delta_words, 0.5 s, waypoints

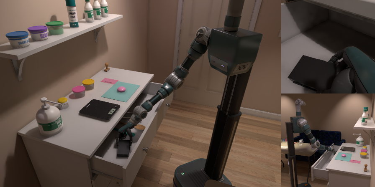R -105 931 943, 1 84 -55, -100 1 0, 42, tips 15 9 124, 15 86 126, 6 45 63, -10 43 56, -22 42 51. Camera 1727, 0 51 86, 100 0 0

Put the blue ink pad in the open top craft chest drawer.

R down 7 away 1 tipaway 0 close 15t501518498i501483499m500500500r500500500l501500500
